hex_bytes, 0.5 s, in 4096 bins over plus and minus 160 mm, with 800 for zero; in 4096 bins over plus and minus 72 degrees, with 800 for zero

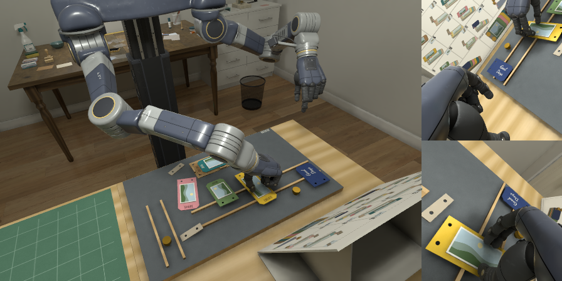R 102 526 465, 0 100 0, 88 0 47, 28, tips 14 25 124, 23 67 125, 6 69 125, -10 40 59, -21 39 54. L 262 407 695, -1 100 0, -2 0 100, 35, tips 15 -12 124, 15 -81 125, 6 -43 74, -10 -40 66, -21 -40 59. Base. Camera 571, -4 61 79, 100 6 0

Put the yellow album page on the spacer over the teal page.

9CF78A616806802A22DB37FF80E8018008008008008008008028157E17FC80D7F1800800800800800800A23800800800800800800800800800800800800800800800800800800
